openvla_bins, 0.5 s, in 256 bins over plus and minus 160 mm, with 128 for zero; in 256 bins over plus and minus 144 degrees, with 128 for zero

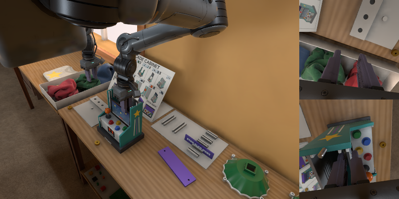R -103 40 826, -6 80 60, -71 39 -59, 13. L -342 -129 1113, -6 79 61, -59 46 -66, 33. Base. Camera 728, 6 -80 -60

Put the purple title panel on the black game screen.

175 85 85 128 128 128 59 128 128 128 128 128 128 91 128 128 128
